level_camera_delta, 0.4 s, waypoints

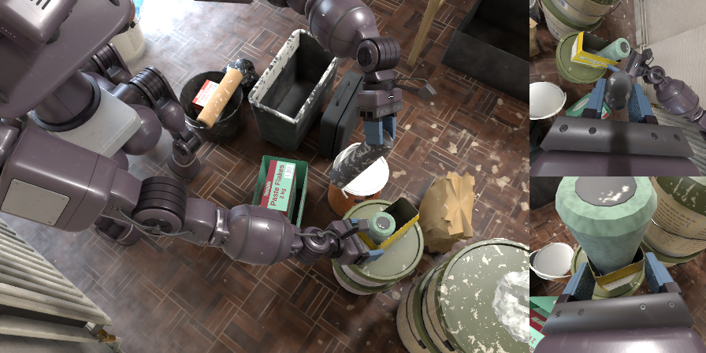R 186 1005 281, 84 51 21, 34 -17 -93, 78. L 200 800 457, 6 67 -74, -73 -48 -49, 37. Camera 1513, -6 91 42, 100 7 0

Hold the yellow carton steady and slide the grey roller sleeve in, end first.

R500500500500500500496 L538466459501523473496
